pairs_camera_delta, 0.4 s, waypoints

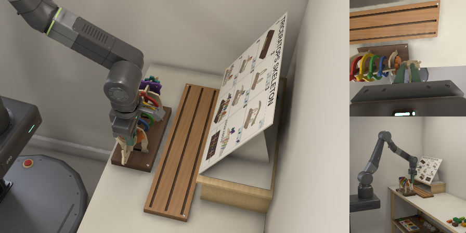R -119 59 1143, 1 60 80, -25 77 -58, 16. Camera 1072, 0 -65 -76

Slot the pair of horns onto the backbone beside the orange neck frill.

position x=+3 y=-44 z=-18 rotation rx=+0.1 ry=+0.1 rz=+0.0
